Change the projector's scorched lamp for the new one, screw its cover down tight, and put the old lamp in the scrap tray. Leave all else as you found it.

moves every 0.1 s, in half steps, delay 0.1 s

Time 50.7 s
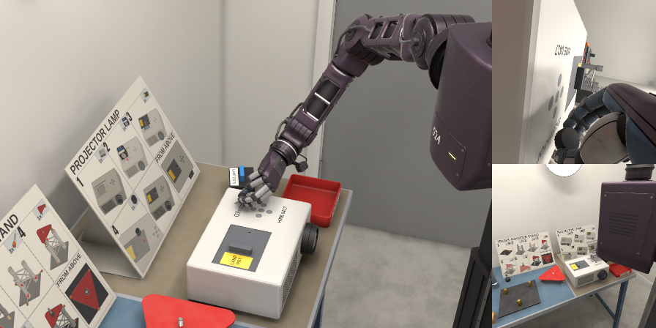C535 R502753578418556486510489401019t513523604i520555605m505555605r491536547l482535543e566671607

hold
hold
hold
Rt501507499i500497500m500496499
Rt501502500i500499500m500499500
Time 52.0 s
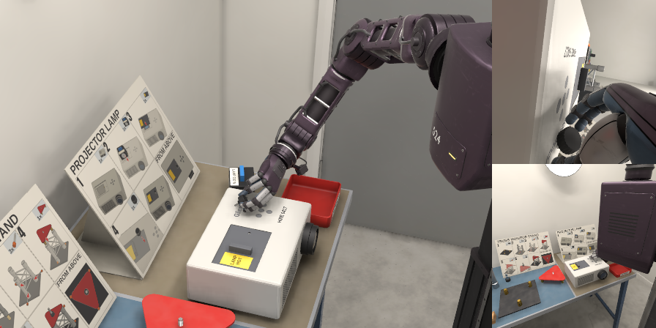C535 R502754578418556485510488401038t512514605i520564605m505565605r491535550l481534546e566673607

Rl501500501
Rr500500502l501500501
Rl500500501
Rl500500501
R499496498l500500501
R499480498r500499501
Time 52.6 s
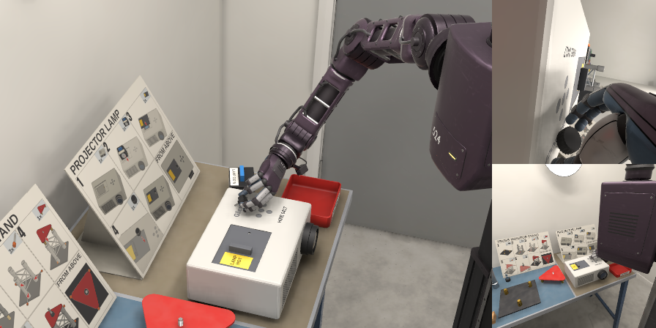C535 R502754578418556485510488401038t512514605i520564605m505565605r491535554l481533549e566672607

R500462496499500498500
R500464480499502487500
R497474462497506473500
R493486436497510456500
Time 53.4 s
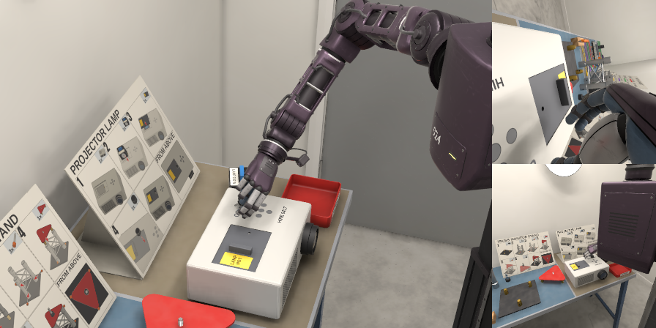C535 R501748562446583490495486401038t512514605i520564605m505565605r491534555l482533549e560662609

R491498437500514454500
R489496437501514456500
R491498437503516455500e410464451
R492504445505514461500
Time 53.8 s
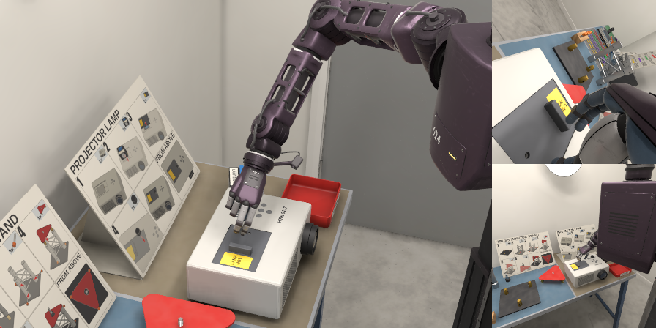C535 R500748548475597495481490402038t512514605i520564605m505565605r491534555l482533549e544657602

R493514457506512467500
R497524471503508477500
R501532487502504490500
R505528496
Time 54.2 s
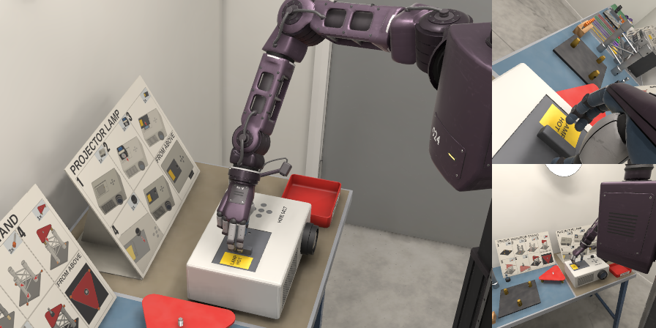C535 R499752539500600500471500404038t512514605i520564605m505565605r491534555l482533549e529655590

R504514498500500500500
hold
hold
hold
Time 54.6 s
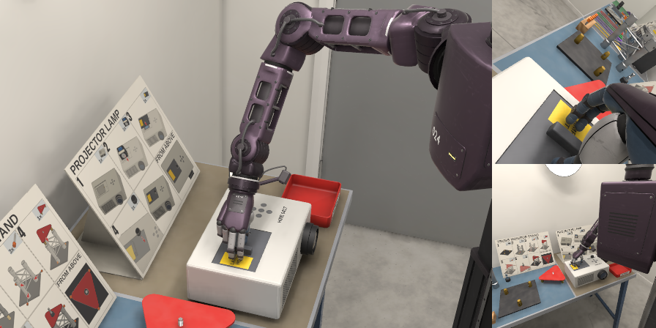C535 R500755539500600500471500404038t512514605i520564605m505565605r491534555l482533549e529657590

Rt500506500i500495500m500496500l501499501
hold
Ri500495500m500496500
Rt500505500i500495500m500496500
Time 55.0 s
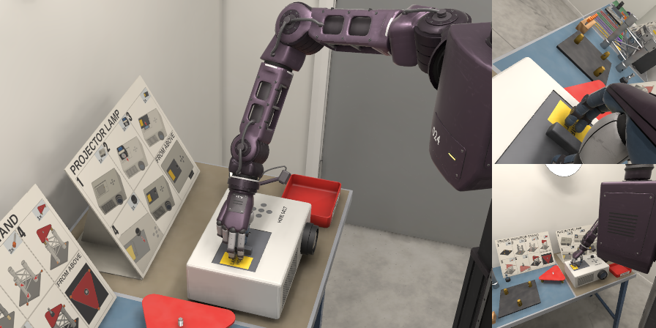C535 R500755539500600500471500404031t512518605i520561605m505562605r491534555l482533550e529657590

Rt500505500i500495500m500496500
Rt500505500i500495500m500496500
Rt500505500i500495500m500496500
Rt500505500i500495500m500496500
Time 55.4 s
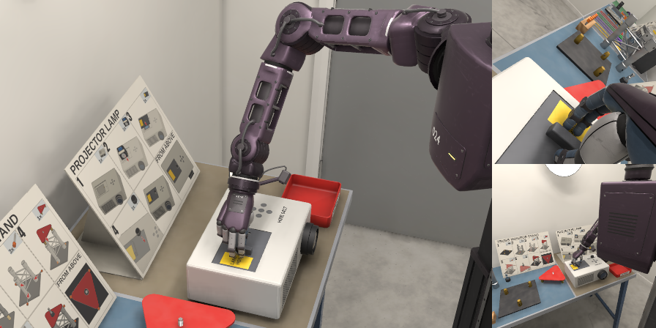C535 R500755539500600500471500404019t512524605i520554605m505557605r491534555l482532550e529657590

Rt500505500i500495500m500496500
Rt500505500i500495500m500496500
Rm500496500
Rt500500499i500500499m500496500
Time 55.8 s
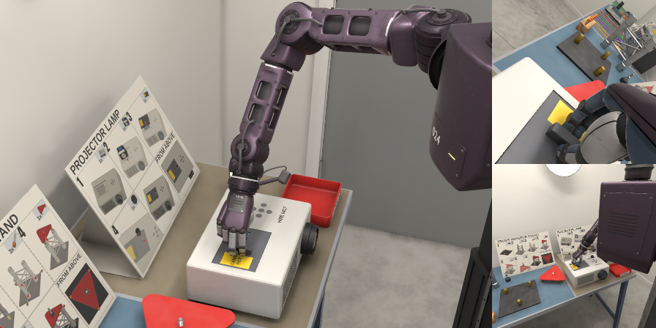C535 R500755539500600500471500404011t513528605i520550606m505553605r491534555l482532550e529657590

Rm500496500
Rm500495500
Rt501512497i499494499m500497499
Rt503530488i497486495m500490494r500500498l500500498
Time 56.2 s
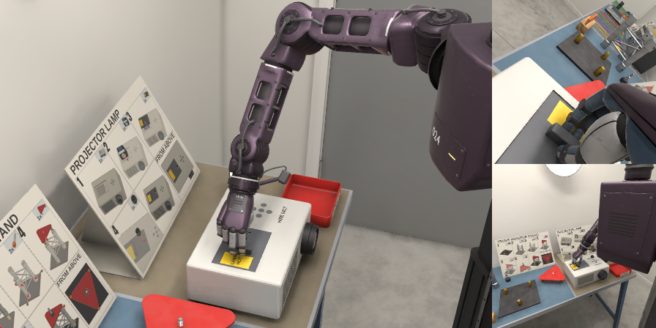C535 R500755539500600500471500404010t513527604i520550605m505549606r491534555l482532550e529657590

Rt506542475i496479490m499483488
Rt507542471i496477488m498480487r500500497l501500498
R501494497i496476488m498479487l501501498
R501486497i496476487r500500498
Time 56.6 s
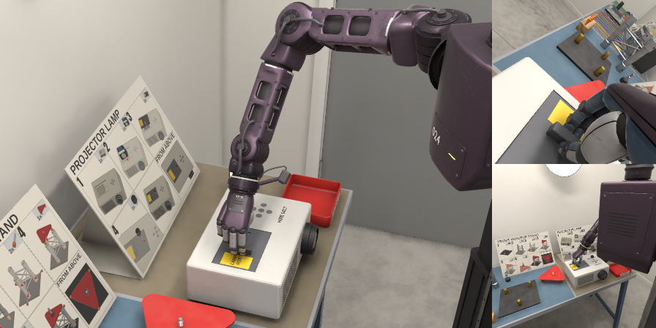C535 R500755539500600500471500404005t512531604i519549605m506549605r491534553l482533548e529657590

R501480497r500500498l500500498
R502480499t507540472r500500498l500500498
R502484499
Rr500500498l500501498
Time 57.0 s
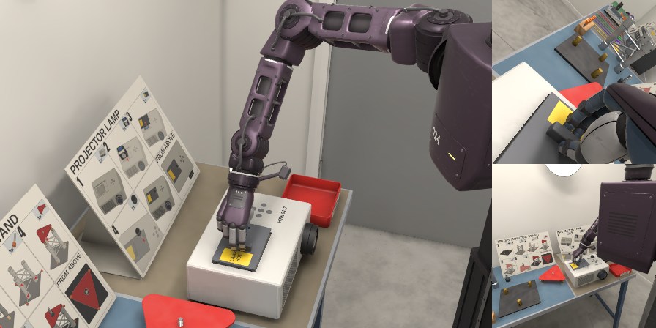C535 R500751539500600500471500404005t513531604i520549605m505549605r492534551l482533545e529653591

R501496497
R501498497
Rr500501498l500501499
R508496503
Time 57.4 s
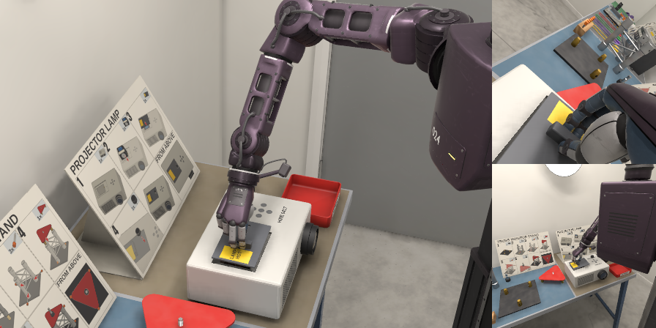C535 R500751539500600500471500404005t513531604i520549605m505549605r492534549l482534544e529653591

R516492517
R532492539498500501500
R551496563496500500500
R566500581t507540473i495475487r500501499
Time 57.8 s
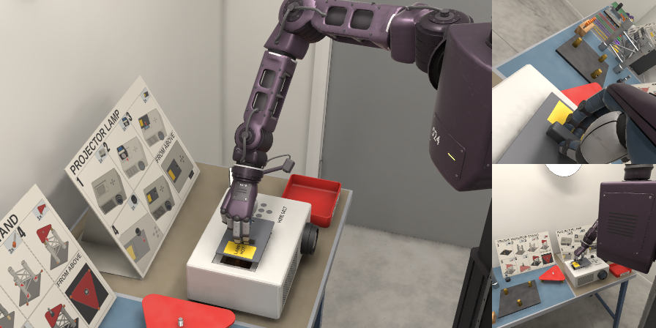C535 R503750543500600499471499404005t513531604i520549605m505549605r492534548l482535543e532652595

R574500588495500498500
R566500581
R554504566497500499500
R535512542
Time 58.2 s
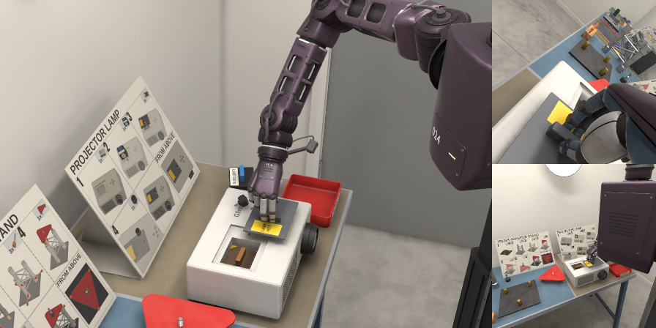C535 R517750561501600496471496404005t513531604i520549606m505549605r492535547l482535543e550652607

R517522519
R504522505
R499512498
hold
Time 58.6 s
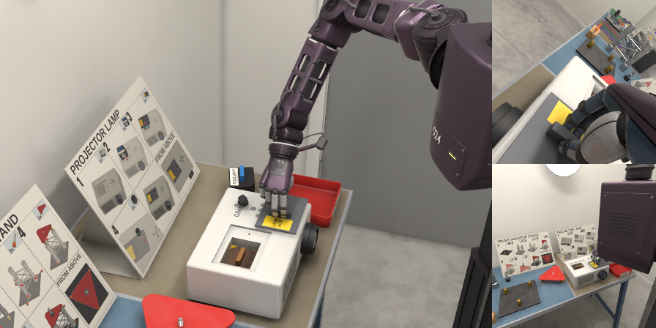C535 R522754567501600495471496404005t513531604i520549606m505549605r492535547l482535543e553654608

hold
Rt504532483i496481491m499483491r500501500
R499500498t501512496i499493498m500494498r500501500
R499498498t500499500i500501500m500501500r500499500
R499496498t500497500i500503500m501503500r500499500
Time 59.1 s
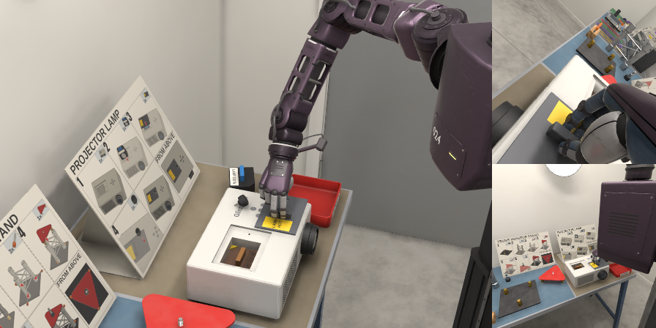C535 R522754567501600495471496404006t513530604i520549606m505549605r492536547l482535543e553654608

R501480497500502500500t500496499i500505499m500505499
R500462496500504500500t500493499i500507499m500507499r500500503l500500501
R492466486502518499500t500494500i499504500m500504500r500499503l500498505
R484480477502534499500t500497500m500501500r500499506l500499503
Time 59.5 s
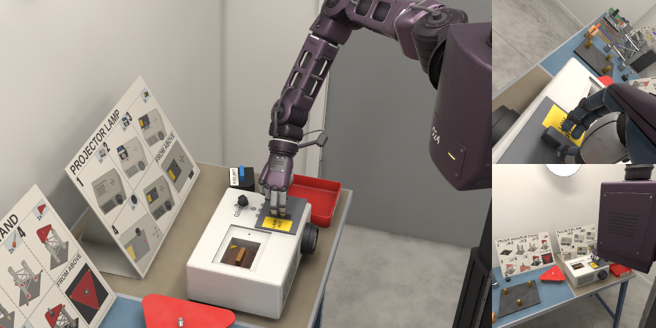C535 R521750567501600495470496405016t513526604i520554605m505555605r492535548l482535543e555651610

R474492465501550497500t500500501m500499501
R468498459501564497500i500499500r500500502l500500501
R465500454504570498500r500500502
R466500456504570498500e482524488
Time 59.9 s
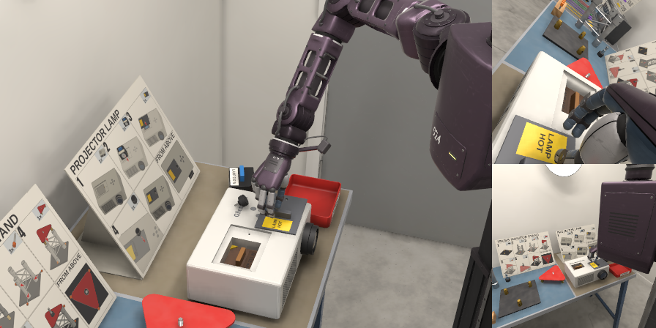C535 R516748561501600496439497421021t512523605i520556605m505556605r492534553l481534547e555651610

R465500454502572499500r500500502l501499503e470530480
R464498455503572501500e463534474
R466500456503570501500e456538467
R466502456503570501500
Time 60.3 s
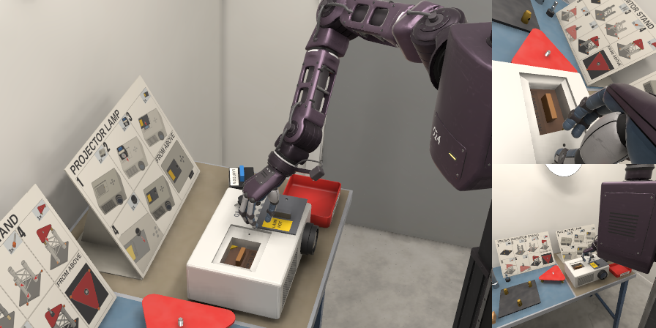C535 R508748550501600498405500469020t512523605i520555605m505556606r492534555l482532550e547659603

R466502456504568500500
R470500459504566498500
R476500469503550501500
R484500478503534501500
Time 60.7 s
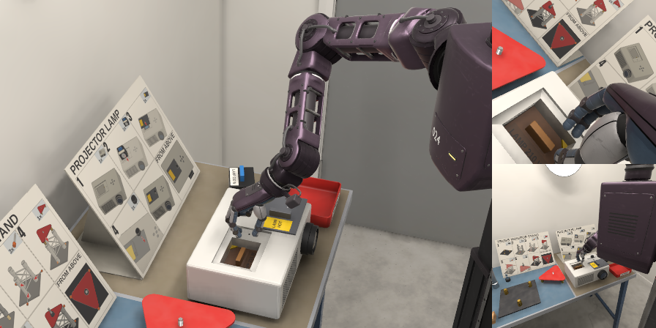C535 R502748542500600499401501513020t512523605i520555605m505556606r492534555l482532550e539667595

R494500490503518501500
Re490498491
hold
R499500498500500500500
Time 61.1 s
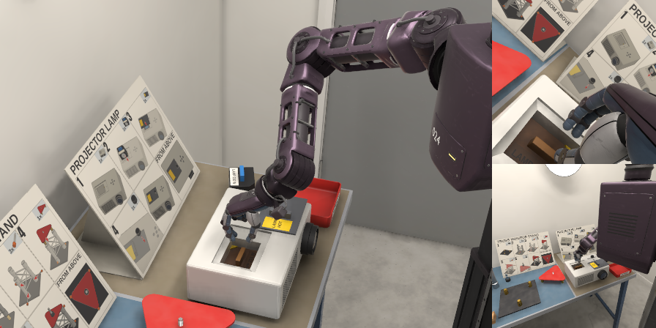C535 R500748539500600500404500529020t512523605i520555605m505556606r492534555l482532550e535670590

hold
R501502497
R501514497
R499530498
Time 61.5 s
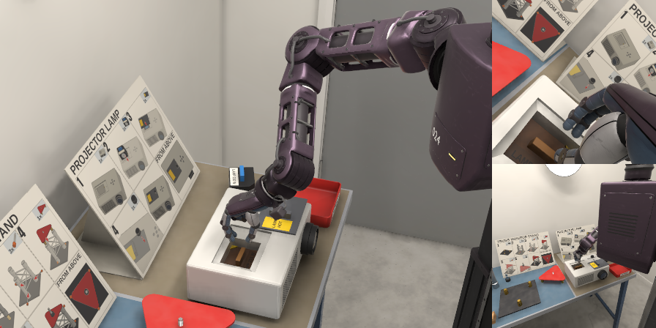C535 R500749539500600500404500529020t512523605i520555605m505556606r492534555l482532550e535670590

R499538498
R502540499
R502536499
R502528499
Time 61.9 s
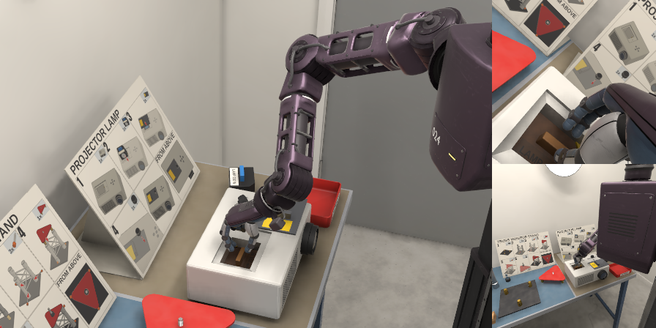C535 R500757540500600500404500529020t512523605i520555605m505556606r492534555l482532550e535675586

R501516497
hold
hold
Rm500504501
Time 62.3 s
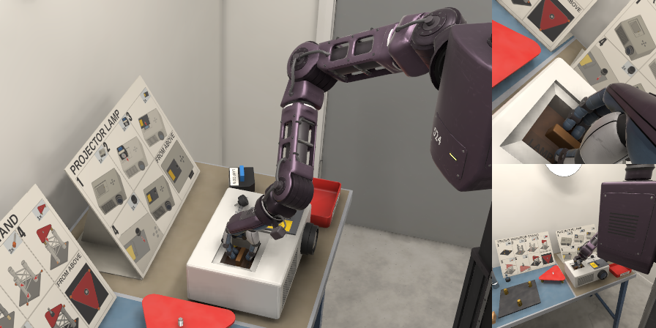C535 R500760539499600500404500529018t512523605i520555605m505553605r492534555l482532550e535676586

Rt500506500i500495500m500497501
hold
Rt500506500i500495500m500496500
Rt500506500i500494500m500494500
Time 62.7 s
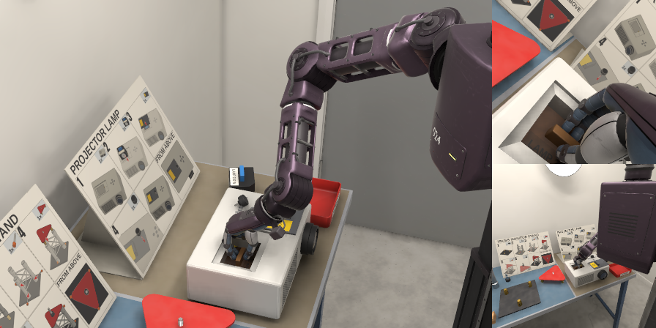C535 R500760539500600500404500529010t513528605i520551605m505550606r492534555l482532550e535676586

Rt500501500i500495500m500494500
Ri500494499m500500499
Rt502520492i498492496m499492495r500500499l500501499
R502500499t505537480i497485492m499485490r500500497l500500498
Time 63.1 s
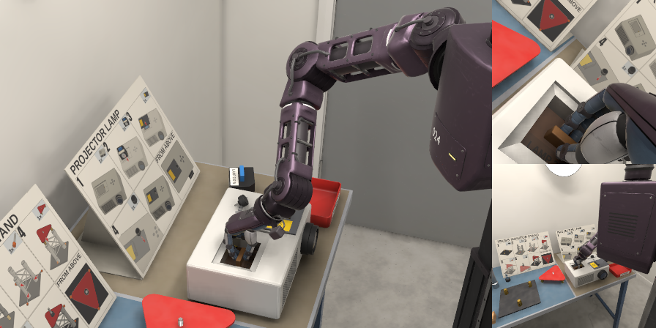C535 R499760539500600500404500529007t512527605i520547606m505548606r492534555l482532550e535676586

R502496499t508546468i495479488m498479486
R502476499t508543470l501500498
R501452497r500500498l501501498
R501436497t507542470r500500498e496462521
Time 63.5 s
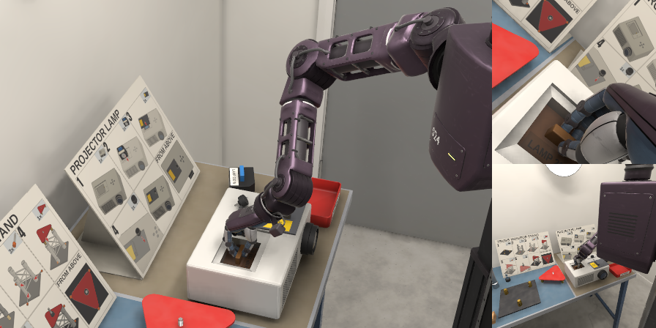C535 R500757539500600500404500529003t513531604i521547605m506547605r492534552l482533548e535675586

R501426497r500500498l500500498
R502420499
R503418501i495478488r500500498l500500498
R509414511499494498500
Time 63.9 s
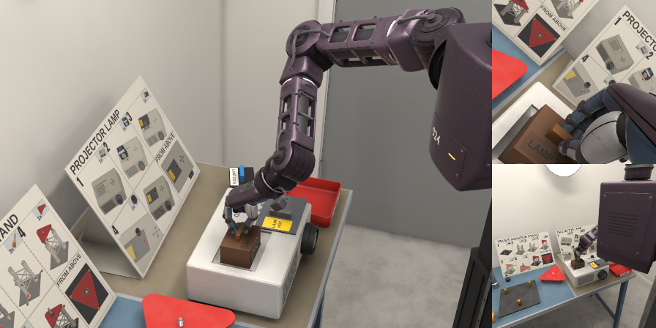C535 R500739540500600500404500529003t513531604i520547605m506547605r492534550l482533545e536666593

R518416527499488498500
R534442555500478500500r499501498l500501499
R550470579500466500500
R560488596500460500500
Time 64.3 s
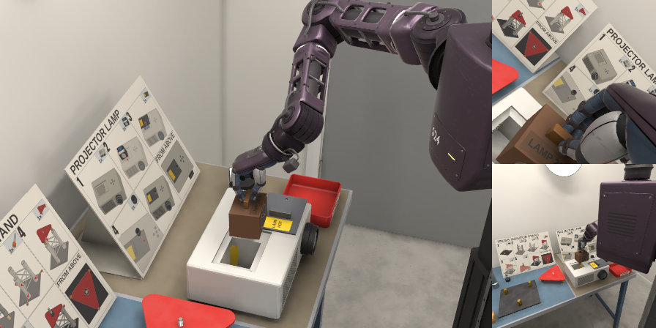C535 R506727551500600500401500513003t513532604i520547605m506547605r491534548l482534544e549654606

R562496602500458500500
R564500601500458500500r500501499l500501499
R564500601500458500500
R561498598500458500500e600438510
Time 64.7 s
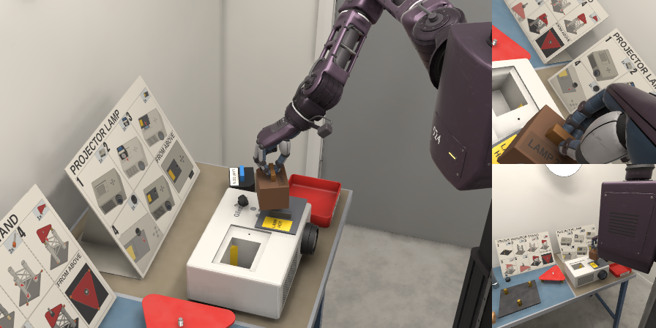C535 R519727574500600500402500482003t513532604i520547605m506547605r491535547l482535543e576639616

R559498599500458500500
R560498601500456500500
R560500601500456500500
R556502598499458498500
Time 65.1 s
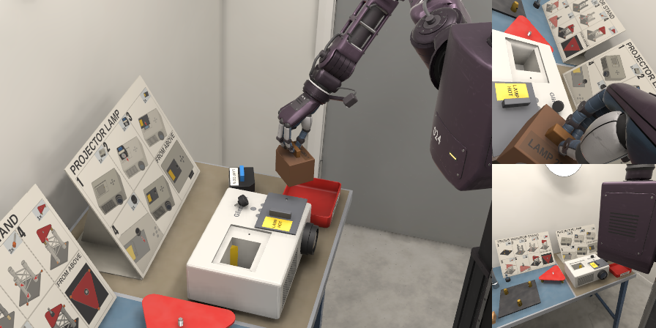C535 R530726593499600500411500455003t513532604i520547605m506547605r491535547l482535543e587630616

R556510592499460498500
R544536568499470498500
R530566546499480498500
R512590519500490500500
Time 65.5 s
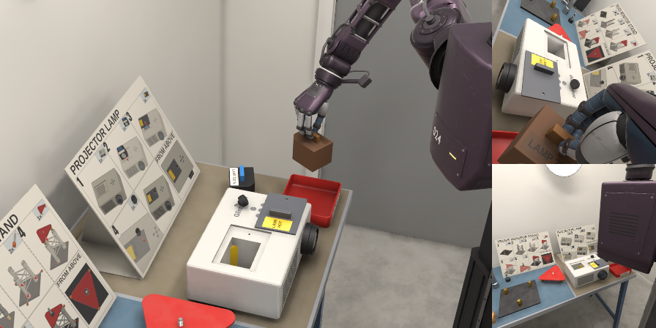C535 R542734612500600499426500433003t513532604i520547605m506547605r491535547l482535543e586633616

R503598501500496500500e421572498
R498580496e414558493
R499556498504500498500
R498526496
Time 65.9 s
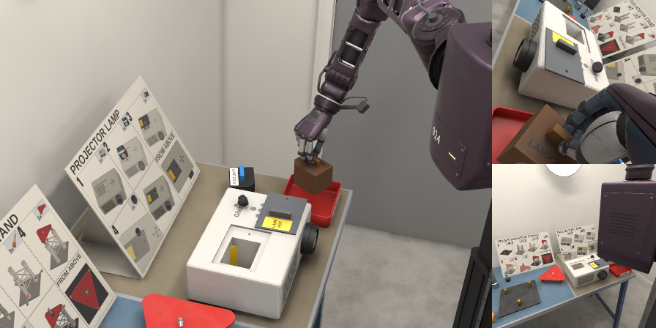C535 R542751613500600499427499432003t513532604i520547605m506547605r491535547l482535543e574644616

hold
R502498499
hold
hold
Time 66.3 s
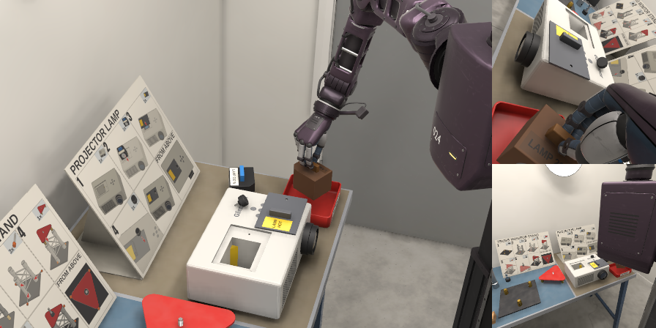C535 R542753613500600500427500432003t513532604i520547605m506547605r491535547l482535543e570646615

hold
hold
R500498496
R498498494
hold
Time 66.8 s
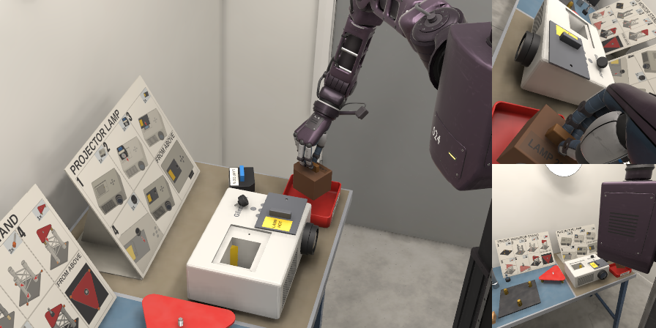C535 R542753613500600500427500432003t513532604i520547605m506547605r491535547l482535543e570646615

hold
hold
R501512497497500503500
R501528497493500505500
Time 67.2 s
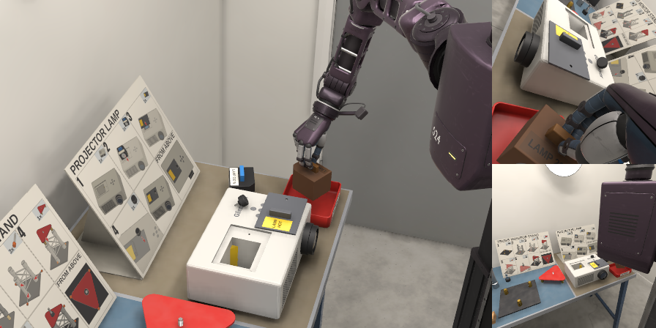C535 R541753613500600500427500432003t513532604i520547605m506547605r491535547l482535543e570646615

R500542496e463552483
R498550496e473558481
R501542497
R501528497501500502500
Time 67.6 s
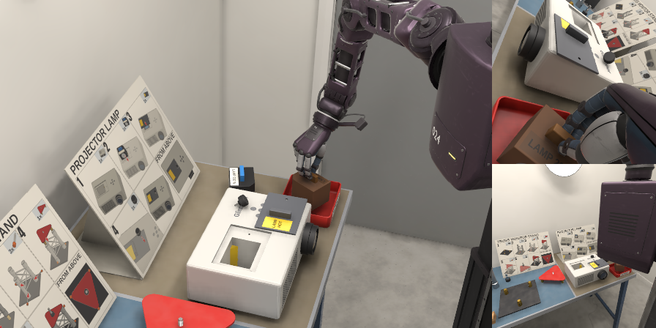C535 R541762613498600497427496432003t513532604i520547605m506547605r491535547l482535543e563656611

R501512497
hold
hold
Rt505533481i497482491m498483491r500501500
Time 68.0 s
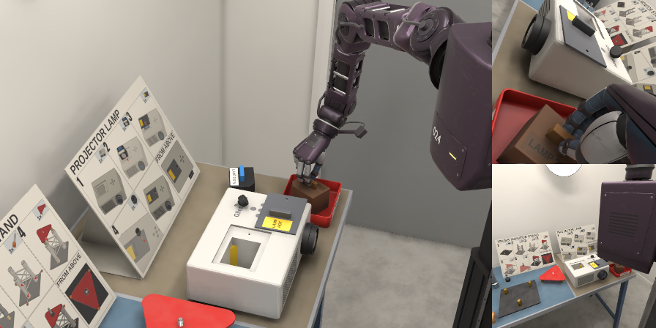C535 R542765613497600497427496432004t513531604i519548605m506548605r492536547l482535543e562661610

Rt501513496i499494498m499494498r500501500
R501500497t500499500i500501500m500501500r500499500
R501496497t500497500i501503500m500503500r500499500e510498504
R501480497t500496500i500505500m501505500e518480512
R499458498t501484499i501517499m500517499r500499503l501498502e522458517
R493444499503504501500i500515500m500515500l500499502
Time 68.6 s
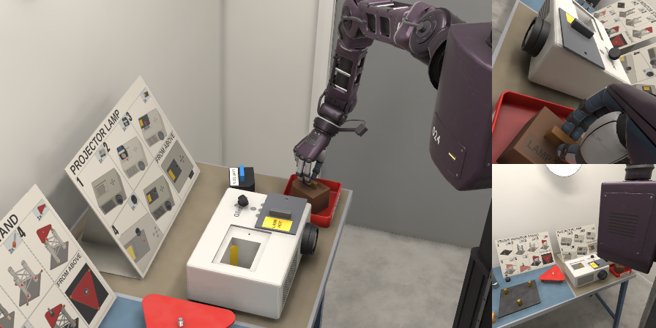C535 R542763613497600497427496432013t512527604i519552605m506552605r492535547l482535543e564658611

R483444501509508505500t500490500i500508500m499509500r500499506l500498505
R459458506519520514500l500499503
R437476511526532520500m500499500r500500502
R416490516524542520500m500499500r500500502l501500501
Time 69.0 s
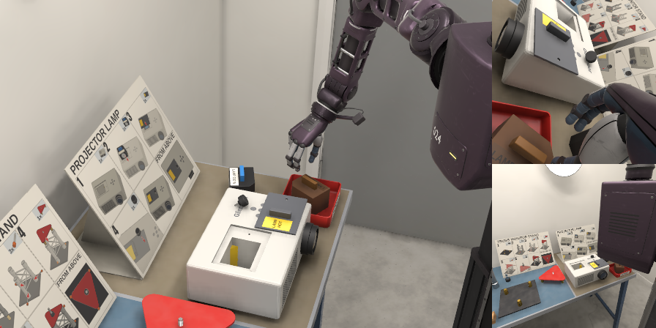C535 R533752615489599510418497443037t513514604i520564605m505564605r492534553l482533547e570646615

R400498520514550518500t500501500l501500501
R393500523495552509500l500500501
R395500525480550498500r500500502l500500502
R413504521476542490500
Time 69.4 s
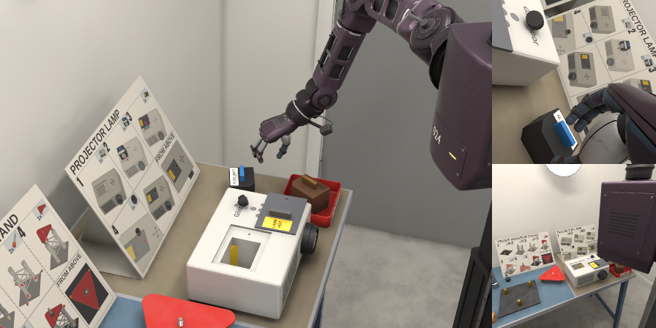C535 R514752619487598515405492471036t513515604i520563605m505564605r492534554l482533548e567649614

R435512516477532488500
R452518514481524486500
R469524509489516489500
R482526503496508495500
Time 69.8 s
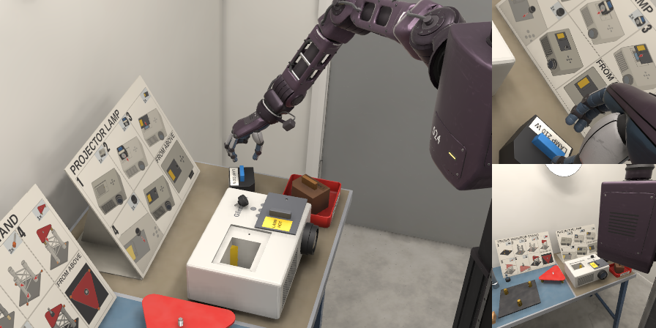C535 R501756623499600501400499495036t513515604i520563605m505564605r492534556l482533550e556657609

R495518498497504499500
R501506497
hold
hold
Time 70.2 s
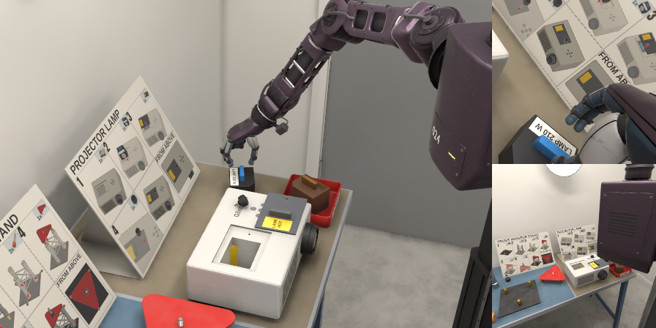C535 R500759623500600499400500496036t513515604i520563605m505564605r492534556l482533550e554659607

hold
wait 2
R502498499
hold
hold
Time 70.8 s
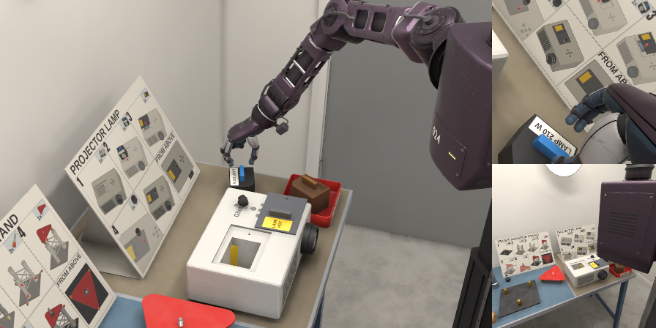C535 R500759623500600500400500496036t513515604i520563605m505564605r492534556l482533550e554659607

R505514496t500502500i500498500m500498500
R505530496t500505500i500495500m500495500
R505534496
R503530497t500505500i500495500m500495500
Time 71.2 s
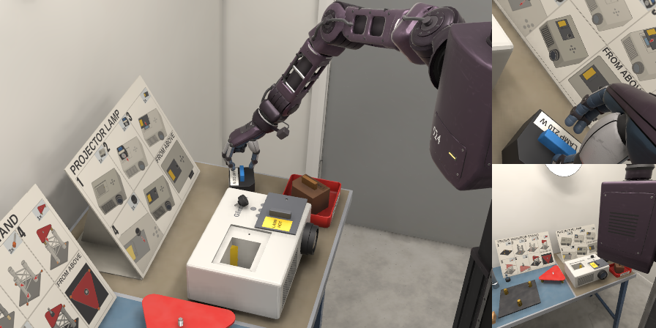C535 R501764623500600499400500496028t513519605i520559605m505560605r492534556l482533550e552664605

R501516497t500504500i500495500m500495500
R501504497502500499500t500504500i500495500m500495500
Rt500504500i500495500m500495500
Rt500504500i500495500m500495500
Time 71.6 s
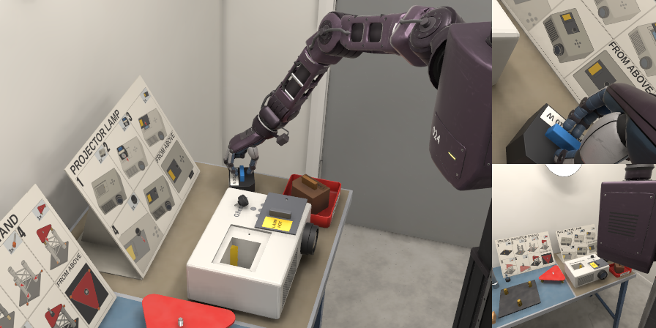C535 R501766623500600500400500496018t513523605i520554605m505554605r492534556l482533550e552666604

Rt500504500i500495500m500495500
Rt500505500i500495500m500495500
Rt500505500i500495500m500495500
Rt500505500i500494500m500495500
